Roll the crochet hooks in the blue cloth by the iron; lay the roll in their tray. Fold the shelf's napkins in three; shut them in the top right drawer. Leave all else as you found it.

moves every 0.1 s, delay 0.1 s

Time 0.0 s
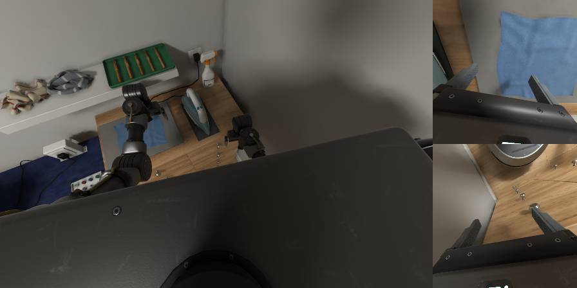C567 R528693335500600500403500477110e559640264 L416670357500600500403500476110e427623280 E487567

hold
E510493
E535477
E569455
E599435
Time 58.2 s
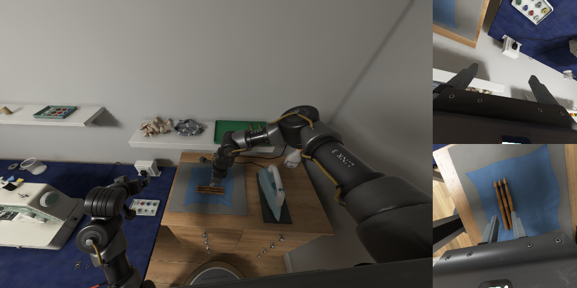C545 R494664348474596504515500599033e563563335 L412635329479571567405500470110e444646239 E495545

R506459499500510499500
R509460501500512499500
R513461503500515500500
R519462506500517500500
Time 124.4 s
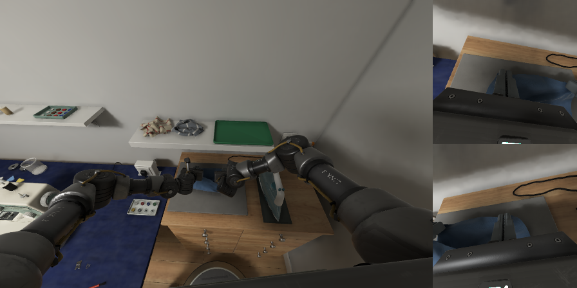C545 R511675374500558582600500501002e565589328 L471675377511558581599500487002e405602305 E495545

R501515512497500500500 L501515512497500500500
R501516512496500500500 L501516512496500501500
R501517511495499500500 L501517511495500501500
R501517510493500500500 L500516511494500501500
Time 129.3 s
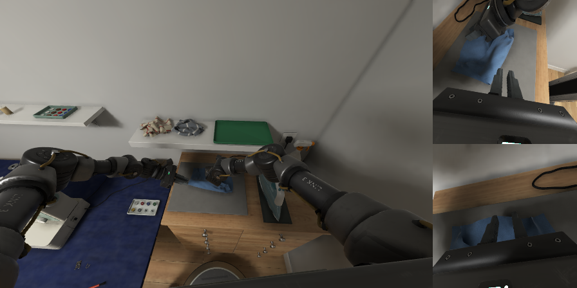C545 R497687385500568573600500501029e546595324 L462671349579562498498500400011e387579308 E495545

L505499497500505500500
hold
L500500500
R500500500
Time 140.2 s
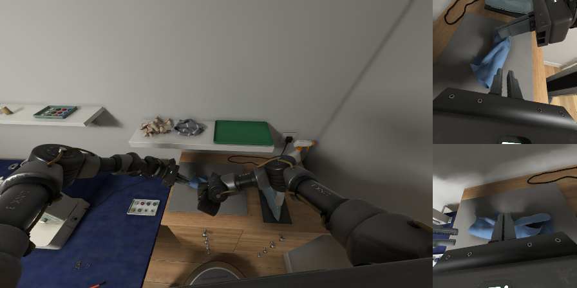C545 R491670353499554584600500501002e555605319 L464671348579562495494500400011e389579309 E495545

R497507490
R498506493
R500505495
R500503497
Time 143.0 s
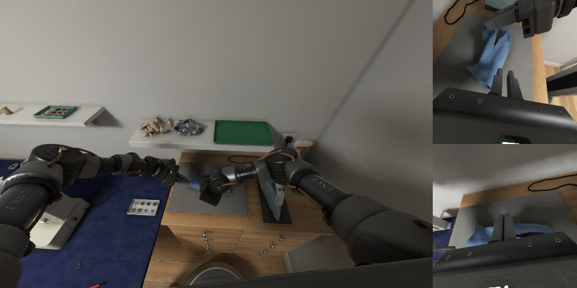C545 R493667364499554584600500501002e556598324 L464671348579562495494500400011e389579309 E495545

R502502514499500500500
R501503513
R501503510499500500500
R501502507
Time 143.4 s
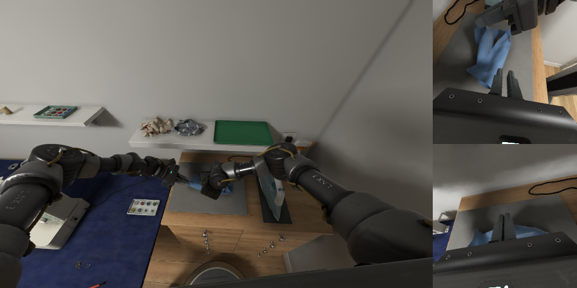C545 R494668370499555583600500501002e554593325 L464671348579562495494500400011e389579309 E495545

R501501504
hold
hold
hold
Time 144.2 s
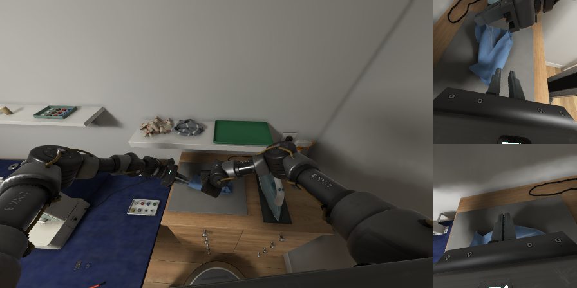C545 R494668371499555583600500501002e554593325 L460671350579561499498500400017e386582306 E495545

R500497494 L481511516500490499500
R501498494501500500500 L487511519500489499500
R502499494 L494513521500488499500
R502500494 L499514523500488500500
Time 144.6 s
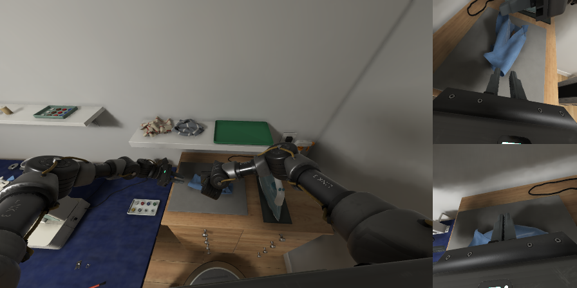C545 R494667369499555584600500501002e556594325 L454676356579560509511500401021e386586304 E495545

R501500494 L501515524500488500500
R500500493 L502515525501487500500
R500500493 L503514524501488501500
R501500493 L506510523500490501500
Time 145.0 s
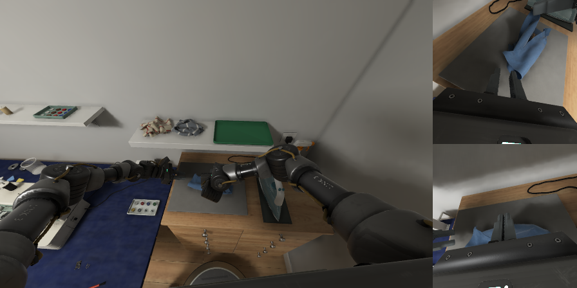C545 R494667366499554584600500501002e556596325 L453682366577560522529499404021e391594303 E495545

R501500494 L512507521500491501500
R501500494 L517506518500492501500
R500500494 L518504514500494501500
R500500495 L514502510500496501500
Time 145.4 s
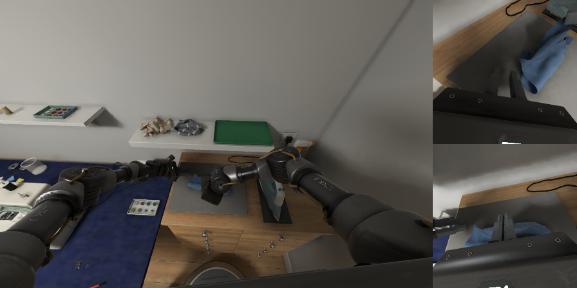C545 R495667363499554584600500501002e557597324 L458685375573561532541500409021e399599304 E495545

L508500505
hold
hold
hold
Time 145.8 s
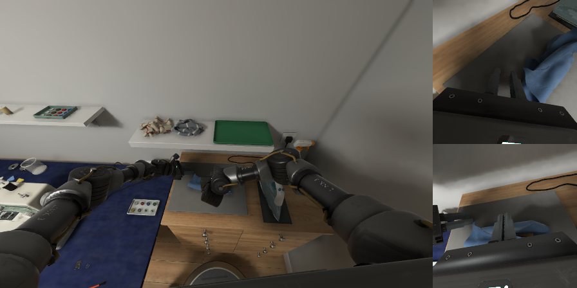C545 R495667362499554584600500501002e557598323 L462686378571561535544500410021e402600305 E495545

L500500500
hold
L503500501
L506500502499501501500
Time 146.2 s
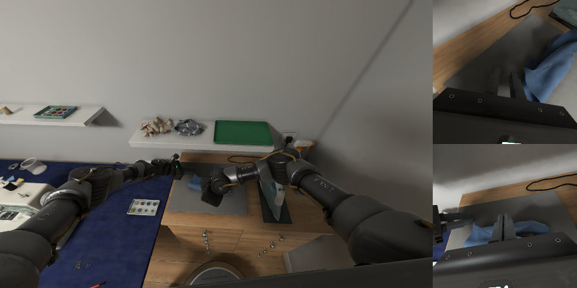C545 R495667362499554584600500501002e557598323 L462686378571561535544500410021e403600305 E495545

L510500504499502502500
L512500505499502502500
L515500504499502502500
L514501502499503502500
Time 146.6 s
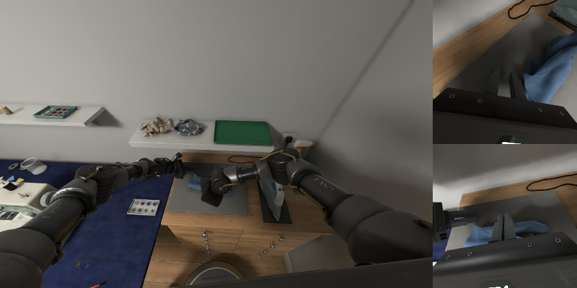C545 R495667362499554584600500501002e558598323 L466686379571563532542500409021e407599307 E495545

L515500501499503502500
L514500500500503502500
L515500498500503502500
L516500496499504502500
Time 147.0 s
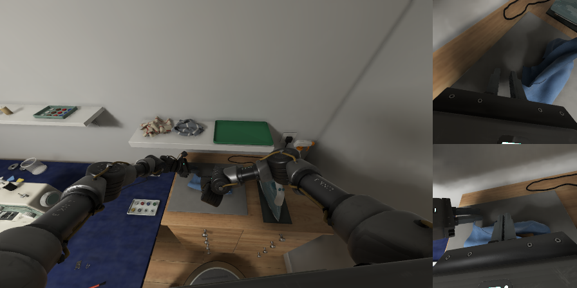C545 R495667362499554584600500501002e557598323 L472686380570566528538500407021e414599310 E495545

L516500495499504502500
L516500495499504502500
L515500493499504502500
L513500492500504502500
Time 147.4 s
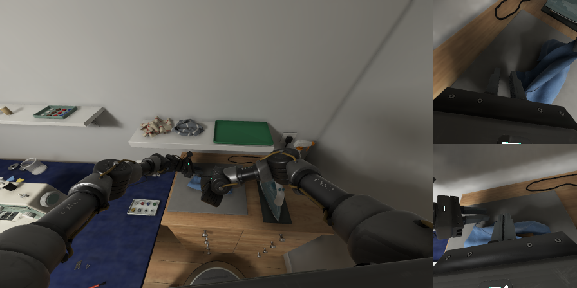C545 R495667362499554584600500501002e557598323 L478687378570568524533500406021e418598311 E495545

L511500490500503502500
L508500489499502501500
L506500487499501501500
L505501485500501501500
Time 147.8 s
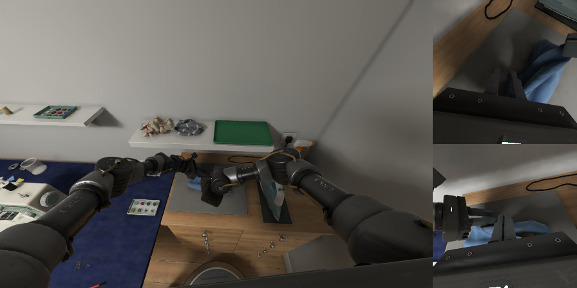C545 R495667362499554584600500501002e557598323 L483687374569570520529500404021e417596312 E495545

L503503486
L501505490500500501500
L501506494
L501507497
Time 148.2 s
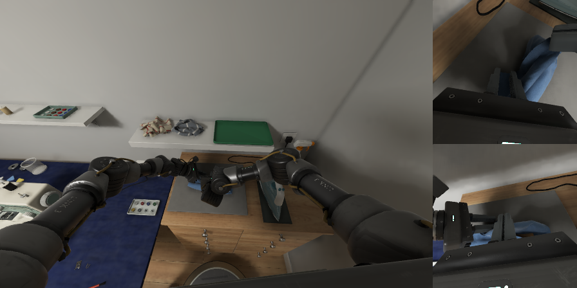C545 R495667362499554584600500501002e557598323 L484688369568570520528500404021e415596311 E495545

L501506499
hold
hold
L500500500500500500494
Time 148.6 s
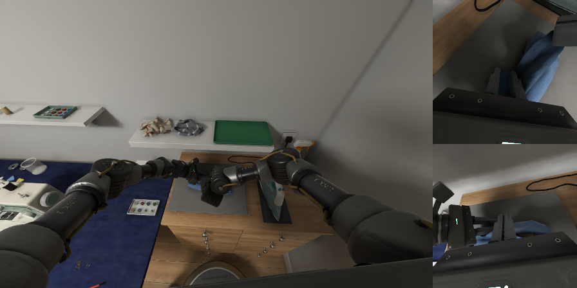C545 R495667362499554584600500501002e557598323 L484690368568571520528500404021e416597311 E495545

hold
hold
hold
L500500499500500500497
hold
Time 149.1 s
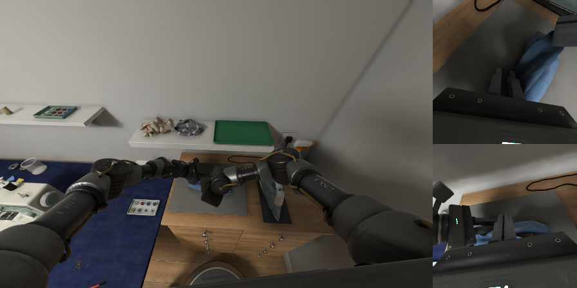C545 R495667362499554584600500501002e557598323 L484690368568571520528500404012e416597311 E495545

hold
L500500500500500500496
hold
L500500500500500500497
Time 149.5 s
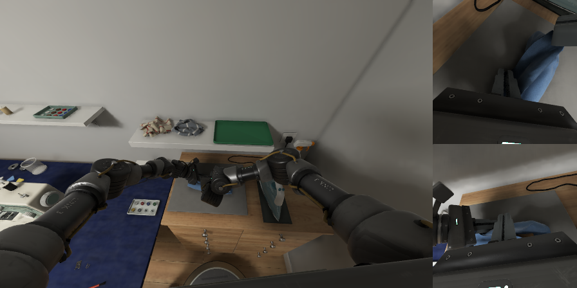C545 R495667362499554584600500501002e557598323 L484690368568571520528500404006e415597311 E495545

hold
hold
hold
L500500500499500500497
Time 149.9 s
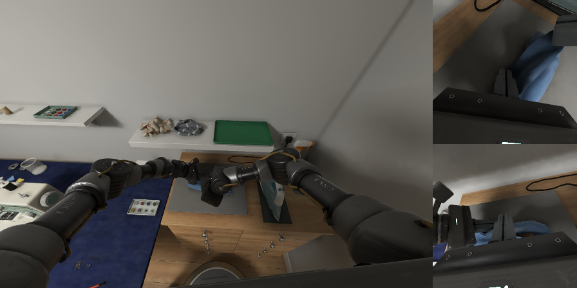C545 R495667362499554584600500501002e557598323 L484690368568571520528500404002e415597311 E495545

hold
L501500500500500500500
L500500500500500500504
hold
hold
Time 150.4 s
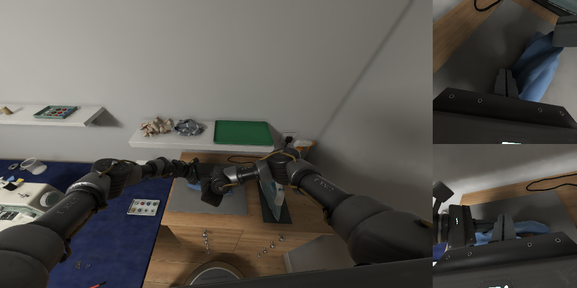C545 R495667362499554584600500501002e557598323 L485690368568571520528500404002e416597311 E495545

hold
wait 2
R500500499500499500500 L498498501501498499500
R500500499500498500500 L495496501501496498500
R500500499500497500500 L491493501501495497500
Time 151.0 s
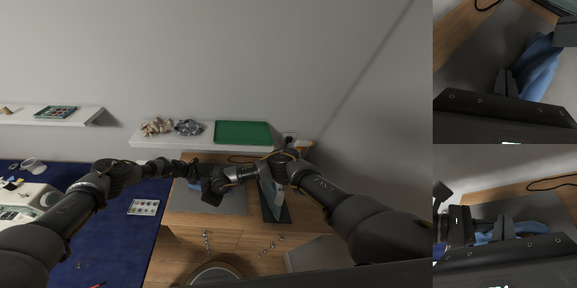C545 R495667362499554584600500502002e557597324 L484689369568570521530500405002e413597310 E495545

R499500498500496500500 L488491502502493496500
R499500498500495500500 L489489502502492496500
R499500498500495500500 L490488502502491496500
R500501498500495500500 L489488501502489496500
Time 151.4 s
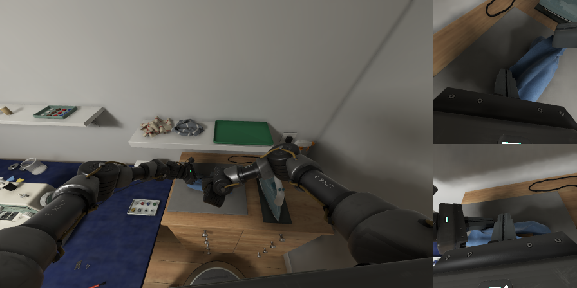C545 R494667362494554584600500507002e557594325 L480686369569566529538500408002e407597309 E495545

R500501498500495500500 L489488499502488496500
R500500498500495500500 L490488497502488496500
R500500498500495500500 L491486496502488496500
R500500498500495500500 L491487494502488497500
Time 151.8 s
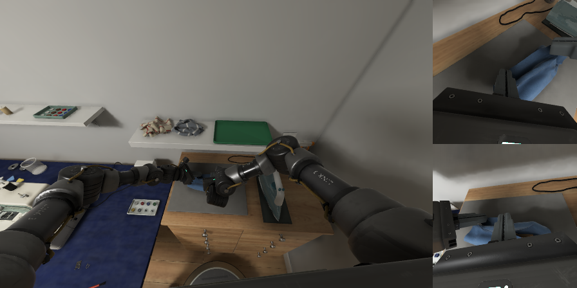C545 R494668361487554583599500515002e555587329 L475680369566561543555500416002e394597303 E495545

R500500498500495500500 L492488494502488497500
R500501498499495500500 L494489494502488497500
R500501498500495500500 L494488493502488498500
R500501497500496500500 L494489492502489499500
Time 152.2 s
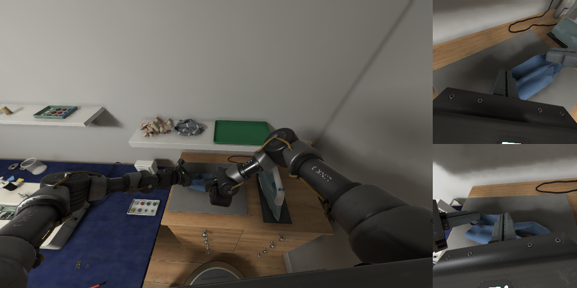C545 R494668360481554582598500522002e553581330 L472675367560557556569499427001e387598298 E495545

R499500498500496500500 L495490492502490499500
R500500499500496500500 L497492493502492498500
R500500499500497500500 L498494494501493499500
L498496497
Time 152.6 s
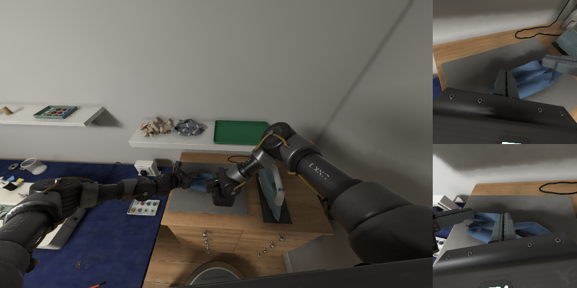C545 R494668360477554581596500527002e550578331 L470672364553555564577500436001e384600295 E495545

hold
L501500500
hold
hold
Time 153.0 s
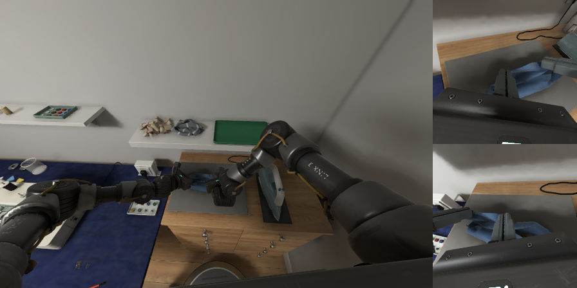C545 R494668359476554581596500528002e550577331 L470671363551555566579500439001e384600294 E495545

hold
R500500497 L499500497
R500501494500501500500 L499500494
R499502491500502500500 L499501492
R498503489500503500500 L499501490
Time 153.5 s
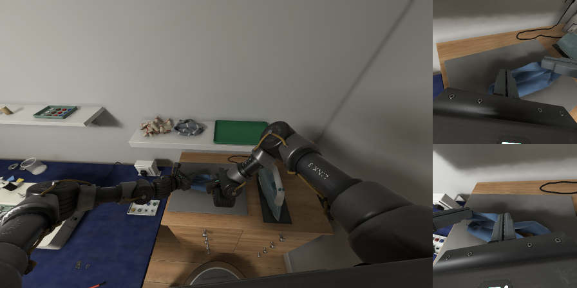C545 R494669358477554581596500527002e551579331 L470671361551555566579500439001e383600293 E495545

R498504488500503500500 L498502489
R499505489 L498503490
R499505490500502500500 L498504490
R498505490500503500500 L498504491
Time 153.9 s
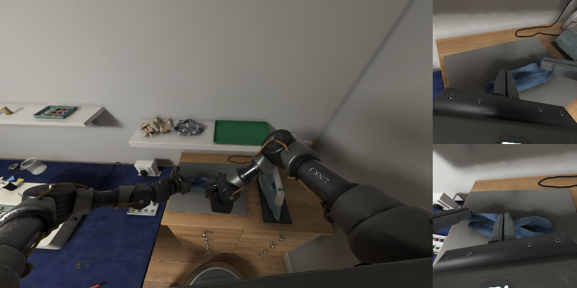C545 R493670353480554581597500524002e552585329 L469672358551555566579500439001e381601292 E495545

R499507490500503500500 L498505491
R499508490501502500500 L499506492
R498508490501502500500 L499507492
R497509490500502500500 L498507493
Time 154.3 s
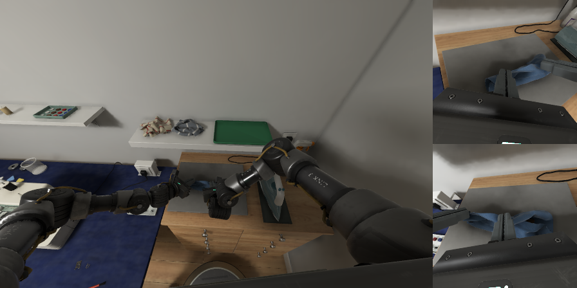C545 R493673349483554583598500520002e552593326 L468674354551555566579500439001e380603289 E495545

R498509492500502500500 L498507493
R499510492 L498507493
R499510493500501500500 L499508493
R499510493500502500500 L499508494
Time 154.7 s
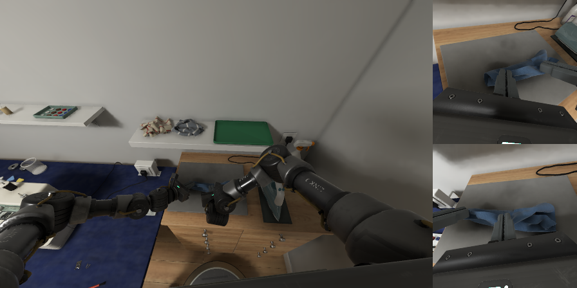C545 R492677345485554583598500518002e551597323 L467677351551555566579500439001e380605287 E495545

R499510493 L499508494
R499509494500501500500 L499508495
R500508495 L499507496
R500506496500501500500 L499505498
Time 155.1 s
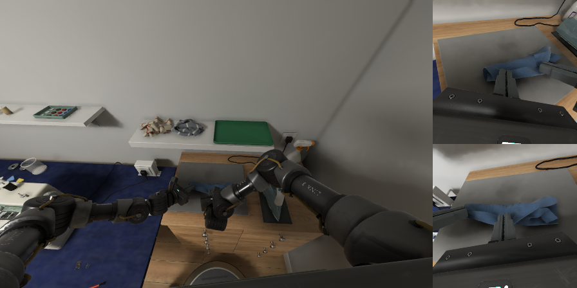C545 R491681343487554583599500515002e549600321 L467681348551555566579500439001e381607286 E495545

R500503498
hold
hold
hold
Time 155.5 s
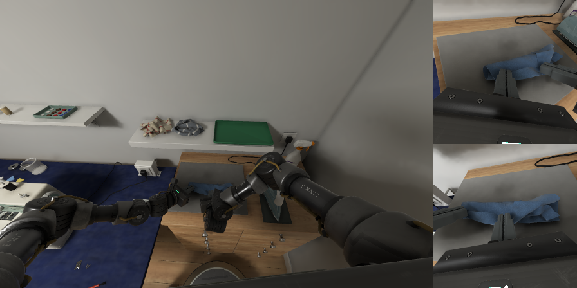C545 R491683342488554583599500515002e548601320 L467681348551555566579500439001e381608285 E495545

R500500500500500500514
hold
hold
hold
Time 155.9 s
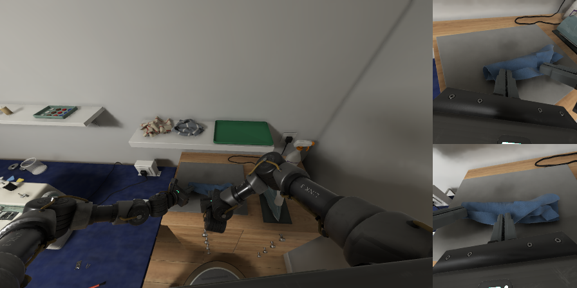C545 R491683342488554583599500515009e548601320 L467681348551555566579500439001e381608285 E495545

hold
hold
L500500499
hold
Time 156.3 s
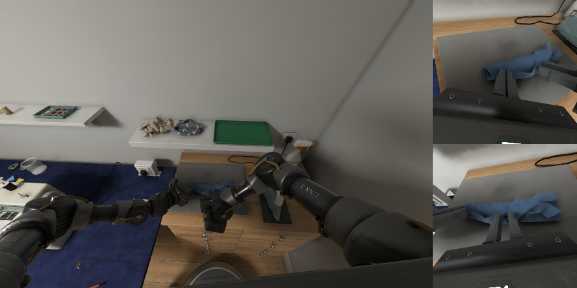C545 R491683342488554583599500515016e548601320 L467681348551555566579500439001e381608285 E495545

R500499499499500500500
R501495496498500500500
R501491495497500500496
R501488498494499499500
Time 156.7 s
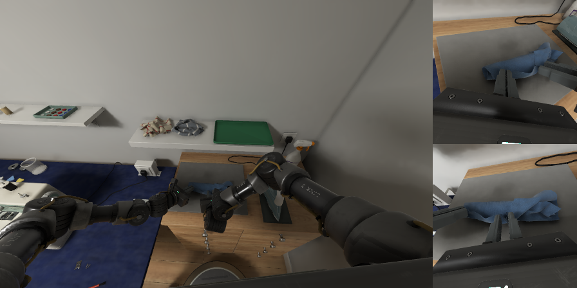C545 R492681341488556582599500515016e551602321 L467681348551555566579500439001e381608285 E495545

R500487504492498498496
R500488513490498498500
R499491519489498499500e518496503
R499496521488498498500
